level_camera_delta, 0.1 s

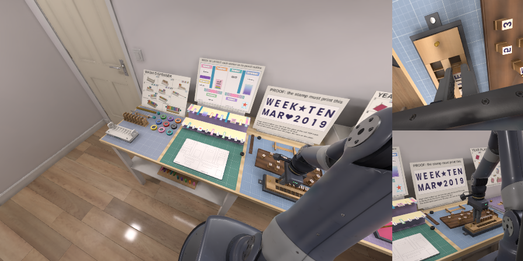R 426 638 268, 0 100 1, 37 -1 93, 14. Base. Camera 686, 0 72 69, 100 0 0

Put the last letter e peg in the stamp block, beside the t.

R500504501500500500486 B500500500
